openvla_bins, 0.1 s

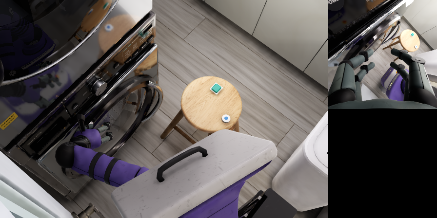R -227 75 1362, 19 -23 95, 97 -14 -22, 39, tips 18 -28 147, 18 27 147, -18 27 147, -18 -27 147. Camera 2112, 4 -41 -91

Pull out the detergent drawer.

122 133 127 126 120 120 80 128 128 128 128 128 128 128 128 128 128 128 128
